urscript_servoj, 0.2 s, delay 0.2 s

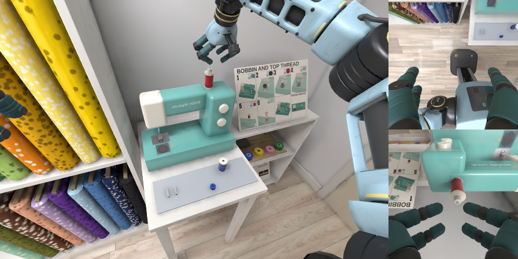R joints 122 34 -102 63 -82 86 117, 639 -257 366, 42 -1 -91, 0 100 -2, 27, tips 19 -22 109, 19 22 109, -19 21 109, -19 -21 109. L joints -4 144 52 99 -25 107 -41, 302 174 467, 0 0 -100, 0 -100 0, 112, tips 19 66 131, 19 -66 131, -19 -66 131, -19 66 131. Torso joints 593. Base. Head -18 42. Camera 133 -25 560, 70 -23 -67, -31 -95 0
servoj([2.1325, 0.6015, -1.7824, 1.0940, -1.4280, 1.4955, 2.0378]) # right
rq_move(194) # right
set_thumb([0.019, -0.022, 0.109]) # right
set_index([0.019, 0.022, 0.109]) # right
set_middle([-0.019, 0.021, 0.109]) # right
set_ring([-0.019, -0.021, 0.109]) # right
servoj([-0.0628, 2.5181, 0.9020, 1.7214, -0.4435, 1.8658, -0.7212]) # left
rq_move(0) # left
set_thumb([0.019, 0.066, 0.131]) # left
set_index([0.019, -0.066, 0.131]) # left
set_middle([-0.019, -0.066, 0.131]) # left
set_ring([-0.019, 0.066, 0.131]) # left
set_torso([0.593])
set_base([0.000, 0.000, 0.0000])
set_head([-0.3150, 0.7328])

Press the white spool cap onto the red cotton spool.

servoj([2.3012, 0.8980, -1.7855, 1.5560, -1.3985, 1.5986, 2.2010]) # right
set_thumb([0.019, -0.022, 0.108]) # right
set_middle([-0.019, 0.020, 0.109]) # right
set_ring([-0.019, -0.020, 0.109]) # right
servoj([-0.0644, 2.5198, 0.9020, 1.7175, -0.4443, 1.8672, -0.7229]) # left
set_torso([0.592])
set_base([0.000, 0.000, 0.0001])
set_head([-0.3135, 0.7326])
